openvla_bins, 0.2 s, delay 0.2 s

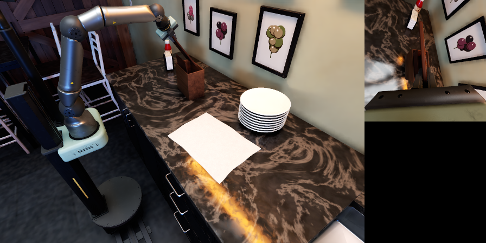R -49 -469 1143, 32 15 94, 72 -68 -14, 9. Base. Camera 801, -7 -75 -65

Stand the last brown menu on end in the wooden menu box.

146 141 150 119 115 143 0 128 128 128
